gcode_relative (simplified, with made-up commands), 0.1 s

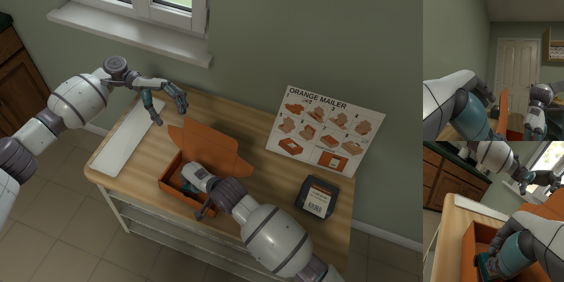R 643 22 892, 14 22 -96, 54 80 26, 4, tips 21 47 152, 30 71 155, 6 72 154. L 777 147 1066, -47 -68 -56, -39 73 -56, 71, tips 22 -12 153, 30 -103 154, 6 -103 154. Base. Camera 224 -156 1823, 55 15 -82, 34 -94 6

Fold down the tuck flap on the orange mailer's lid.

T1 G91 G1 X0.0 Y0.0 Z0.0 A0.0 B0.0 C0.0 S24.3
T2 G91 G1 X-3.0 Y-20.2 Z-0.4 A0.1 B-0.9 C0.0 S70.1
